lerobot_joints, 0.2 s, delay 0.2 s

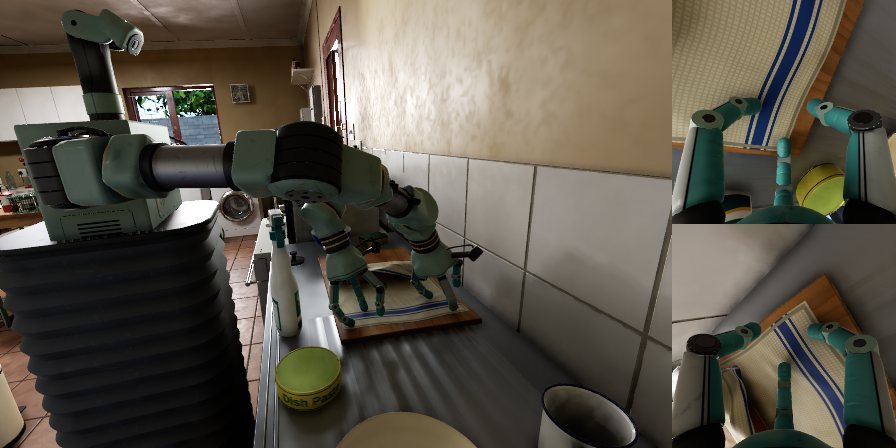R joints 92 28 -120 68 -102 46 16, 698 -208 41, 42 13 -90, -86 -27 -43, 60, tips 0 -38 147, 32 20 146, -33 20 147. L joints 76 -10 -94 74 -142 83 22, 498 -208 35, 26 -24 -94, 68 -65 35, 59, tips 0 38 147, 33 -18 147, -32 -18 147. Torso joints 435. Base. Camera 316 -786 407, 22 94 -27, 97 -24 -7
{"right_j1.pos": 91.7, "right_j2.pos": 27.7, "right_j3.pos": -120.5, "right_j4.pos": 67.9, "right_j5.pos": -101.7, "right_j6.pos": 45.9, "right_j7.pos": 15.6, "right_grip.pos": 42, "right_thumb_x.pos": 0.0, "right_thumb_y.pos": -37.8, "right_thumb_z.pos": 146.8, "right_index_x.pos": 32.2, "right_index_y.pos": 19.6, "right_index_z.pos": 146.4, "right_middle_x.pos": -32.9, "right_middle_y.pos": 19.7, "right_middle_z.pos": 147.0, "left_j1.pos": 75.7, "left_j2.pos": -10.0, "left_j3.pos": -94.1, "left_j4.pos": 74.5, "left_j5.pos": -141.8, "left_j6.pos": 82.6, "left_j7.pos": 21.6, "left_grip.pos": 42, "left_thumb_x.pos": 0.0, "left_thumb_y.pos": 38.0, "left_thumb_z.pos": 146.6, "left_index_x.pos": 33.1, "left_index_y.pos": -18.1, "left_index_z.pos": 146.5, "left_middle_x.pos": -32.0, "left_middle_y.pos": -18.2, "left_middle_z.pos": 146.5, "t1.pos": 435.3, "forward.pos": 0.0, "left.pos": 0.0, "turn_left.pos": 0.0}

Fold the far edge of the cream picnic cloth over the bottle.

{"right_j1.pos": 90.6, "right_j2.pos": 27.1, "right_j3.pos": -120.3, "right_j4.pos": 66.6, "right_j5.pos": -101.6, "right_j6.pos": 45.4, "right_j7.pos": 15.3, "right_grip.pos": 42, "right_thumb_x.pos": 0.0, "right_thumb_y.pos": -37.7, "right_thumb_z.pos": 146.7, "right_index_x.pos": 33.2, "right_index_y.pos": 18.6, "right_index_z.pos": 146.4, "right_middle_x.pos": -32.8, "right_middle_y.pos": 18.6, "right_middle_z.pos": 146.9, "left_j1.pos": 75.1, "left_j2.pos": -10.1, "left_j3.pos": -94.4, "left_j4.pos": 73.9, "left_j5.pos": -142.2, "left_j6.pos": 82.0, "left_j7.pos": 21.8, "left_grip.pos": 44, "left_thumb_x.pos": 0.0, "left_thumb_y.pos": 38.6, "left_thumb_z.pos": 146.3, "left_index_x.pos": 32.2, "left_index_y.pos": -21.7, "left_index_z.pos": 147.3, "left_middle_x.pos": -35.0, "left_middle_y.pos": -22.2, "left_middle_z.pos": 147.6, "t1.pos": 435.0, "forward.pos": -0.1, "left.pos": -0.1, "turn_left.pos": 0.0}
